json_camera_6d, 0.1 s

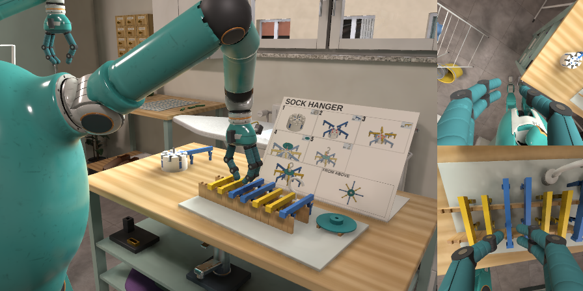R 64 83 965, 5 97 24, 72 13 -68, 20, tips 0 -19 145, 12 18 147, -12 18 147. L -539 -296 1236, 0 96 29, 99 4 -15, 30, tips 0 24 146, 12 -23 147, -12 -23 147. Base. Camera 453, 0 -96 -28
{"right": {"position": [0.064, 0.083, 0.965], "rotation": [0.691, -0.211, 0.691, 0.721, 0.129, -0.681], "gripper": 0.020, "thumb": [0.000, -0.019, 0.145], "index": [0.012, 0.018, 0.147], "middle": [-0.012, 0.018, 0.147]}, "left": {"position": [-0.539, -0.296, 1.236], "rotation": [0.159, -0.282, 0.946, 0.987, 0.044, -0.153], "gripper": 0.030, "thumb": [0.000, 0.024, 0.146], "index": [0.012, -0.023, 0.147], "middle": [-0.012, -0.023, 0.147]}, "base": [0.000, 0.000, 0.000]}

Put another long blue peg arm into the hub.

{"right": {"position": [0.064, 0.085, 0.966], "rotation": [0.685, -0.213, 0.697, 0.727, 0.127, -0.675], "gripper": 0.021, "thumb": [0.000, -0.019, 0.145], "index": [0.012, 0.018, 0.147], "middle": [-0.012, 0.018, 0.147]}, "left": {"position": [-0.540, -0.296, 1.236], "rotation": [0.159, -0.283, 0.946, 0.987, 0.044, -0.153], "gripper": 0.029, "thumb": [0.000, 0.024, 0.146], "index": [0.012, -0.023, 0.147], "middle": [-0.012, -0.023, 0.147]}, "base": [0.000, 0.000, 0.000]}
